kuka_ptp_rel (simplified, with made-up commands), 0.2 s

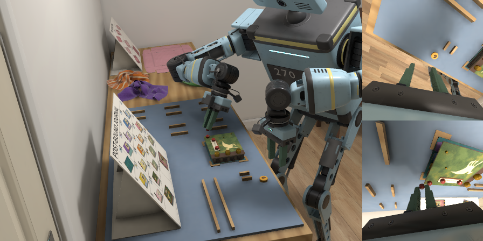R joints 97 38 -76 130 45 -102 91, 474 -146 74, 50 -7 -86, 16 99 1, 13. L joints 129 40 -103 95 -83 83 36, 547 214 106, 1 1 -100, -31 -95 -1, 41. Torso joints 374. Base. Camera 1410 803 763, -58 -68 -44, -73 68 -9

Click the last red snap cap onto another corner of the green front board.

R: PTP_REL {A1 3.44, A2 -8.26, A3 -4.84, A4 -0.57, A5 2.43, A6 -7.45, A7 15.65}
R: GRIP(7.5)
L: PTP_REL {A1 0.16, A2 -0.03, A3 0.06, A4 0.06, A5 0.06, A6 0.12, A7 0.09}
SET_torso({t1 -0.9})
